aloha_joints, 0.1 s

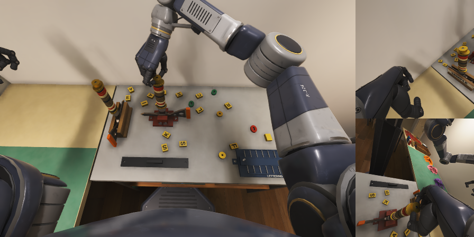R joints -4 90 -76 44 117 -102 -90, 468 79 1020, 0 0 -100, -82 57 0, 12, tips 17 28 107, 17 66 108, 6 43 74, -10 40 66, -21 39 60. L joints 85 75 -46 83 84 -97 -18, 419 499 1079, -1 -9 -100, -98 18 0, 26, tips 16 -19 107, 16 -75 108, 6 -44 74, -10 -40 66, -21 -39 59. Torso joints 560. Base. Head 1 60. Camera 100 4 1404, 50 1 -87, 2 -100 0
[1.488, 1.303, -0.800, 1.446, 1.466, -1.688, -0.318, 0.27, 0.016, -0.019, 0.107, 0.016, -0.075, 0.108, 0.006, -0.044, 0.074, -0.010, -0.040, 0.066, -0.021, -0.039, 0.059, -0.078, 1.566, -1.322, 0.761, 2.044, -1.785, -1.579, 0.13, 0.017, 0.028, 0.107, 0.017, 0.066, 0.108, 0.006, 0.043, 0.074, -0.010, 0.040, 0.066, -0.021, 0.039, 0.060, 0.560, 0.000, 0.000, 0.000, 0.016, 1.047]

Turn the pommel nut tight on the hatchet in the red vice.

[1.487, 1.303, -0.800, 1.446, 1.466, -1.687, -0.318, 0.26, 0.016, -0.019, 0.108, 0.017, -0.075, 0.108, 0.006, -0.044, 0.074, -0.010, -0.040, 0.066, -0.021, -0.039, 0.059, -0.078, 1.566, -1.322, 0.760, 2.045, -1.786, -1.580, 0.00, 0.018, 0.033, 0.103, 0.019, 0.057, 0.104, 0.006, 0.043, 0.071, -0.010, 0.040, 0.063, -0.021, 0.039, 0.058, 0.560, 0.000, 0.000, 0.000, 0.016, 1.047]
